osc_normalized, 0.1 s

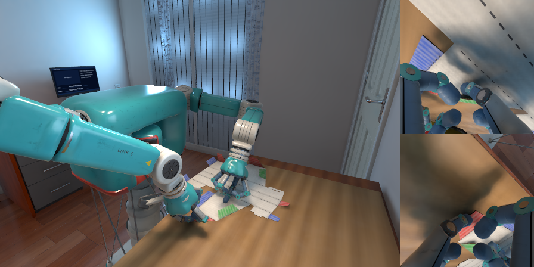R 364 -158 823, 6 38 -92, 15 91 39, 6, tips 0 0 124, 19 0 91, 0 19 91, -19 0 91. L 416 -43 819, -8 -50 -86, 13 85 -51, 3, tips 0 -3 122, 19 0 91, 0 -19 91, -19 0 91. Base. Camera 615 -522 1220, -48 81 -34, 87 50 -3

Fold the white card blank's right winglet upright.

[0.001, 0.010, 0.026, 0.034, -0.004, 0.000, 0.96, 0.000, 0.004, -0.007, 0.000, 0.000, 0.000, 0.000, 0.000, 0.000, 0.000, 0.000, 0.000, 0.000, 0.000, 0.000, 0.000, 0.000, 0.000, 0.66, 0.000, 0.000, 0.000, 0.000, 0.000, 0.000, 0.000, 0.000, 0.000, 0.000, 0.000, 0.000, 0.000, 0.000, 0.000]
